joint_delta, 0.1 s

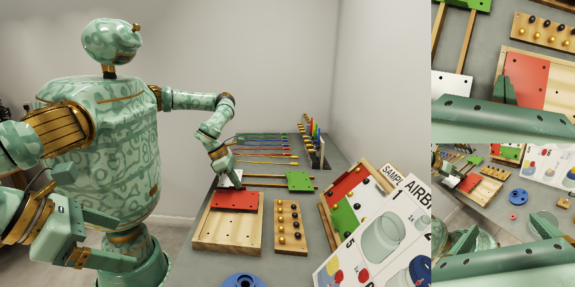R joints -64 49 78 137 135 -74 159, 292 -384 198, 53 52 -67, 70 -72 -1, 110. L joints 89 27 -102 123 -164 103 68, 437 73 65, 45 -1 -89, -2 -100 0, 1. Torso joints 323. Base. Camera 542 -675 474, -21 92 -32, 98 20 -7

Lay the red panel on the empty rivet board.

L492502501496499492500499 B500500500
